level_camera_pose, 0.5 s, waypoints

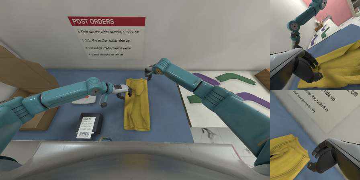R 97 523 468, -6 100 -1, -23 0 97, 27, tips 15 26 124, 21 68 125, 4 68 125. L -56 512 294, 20 98 6, -88 20 -44, 27, tips 15 -26 125, 21 -68 126, 4 -68 126. Base. Camera 619, 0 83 56, 100 0 0
R524631367494600499477500597027t500500500i500500500m500500500 L486628323520598506412520456027t500500500i500500500m500500500 B500500500

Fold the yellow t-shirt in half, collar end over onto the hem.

R523633370497600500476499597027m500501500 L483628350505600505435507425027
